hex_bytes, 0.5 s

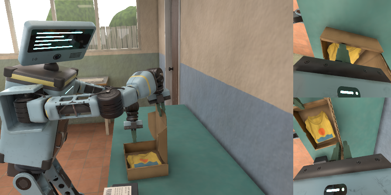R 67 393 1084, 18 98 4, 97 -18 17, 9. L -95 613 1222, 5 94 -34, 99 1 17, 0. Base. Camera 693, -1 27 96, 100 3 0

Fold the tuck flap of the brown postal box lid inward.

7F37B67F55617E37F2E967FD8007F3800800800FFF800800800
